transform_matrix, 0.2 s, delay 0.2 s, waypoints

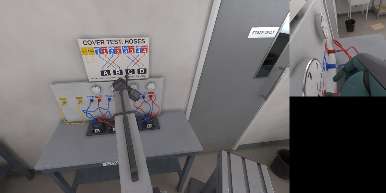R 426 -634 1110, 40 -55 -73, -92 -23 -33, 15, tips 21 27 122, 21 67 123, 5 46 103, -11 40 96, -20 36 82. Base. Head -64 35. Camera -9 90 1696, 35 -74 -58, -90 -43 0
matrix: -0.007 -0.916 0.401 0.426 -0.802 -0.234 -0.549 -0.634 0.597 -0.325 -0.733 1.110; gripper: 0.015; thumb: 0.021 0.027 0.122; index: 0.021 0.067 0.123; middle: 0.005 0.046 0.103; ring: -0.011 0.040 0.096; little: -0.020 0.036 0.082
base: 0.000 0.000 0.000
head: -1.123 0.615

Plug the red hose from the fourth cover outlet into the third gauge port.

matrix: -0.009 -0.915 0.403 0.426 -0.797 -0.237 -0.555 -0.634 0.604 -0.326 -0.727 1.109; gripper: 0.025; middle: 0.004 0.067 0.117; ring: -0.012 0.063 0.112; little: -0.021 0.046 0.094
